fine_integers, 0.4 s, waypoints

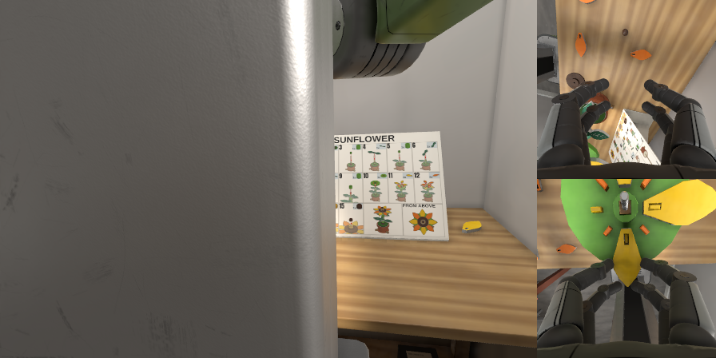R 394 36 271, 1 0 -100, -1 -100 0, 34, tips 18 -24 147, 18 26 146, -18 14 144, -18 -15 143. L 564 275 281, 0 0 -100, 97 26 0, 48, tips 19 32 147, 18 -32 147, -18 -32 146, -18 32 146. Base. Camera -217 -128 402, 94 24 -26, 23 -97 -7
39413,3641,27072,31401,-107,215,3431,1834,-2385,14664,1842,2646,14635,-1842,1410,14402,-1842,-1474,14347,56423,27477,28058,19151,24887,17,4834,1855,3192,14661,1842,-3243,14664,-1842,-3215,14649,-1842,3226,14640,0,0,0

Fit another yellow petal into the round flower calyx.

39413,3641,26872,31398,20,209,1986,1834,-1681,14419,1842,1502,14360,-1842,1487,14332,-1842,-1499,14338,56408,27456,28065,19135,24871,-39,4890,1856,3266,14672,1842,-3343,14677,-1842,-3078,14580,-1842,3082,14627,6,19,3
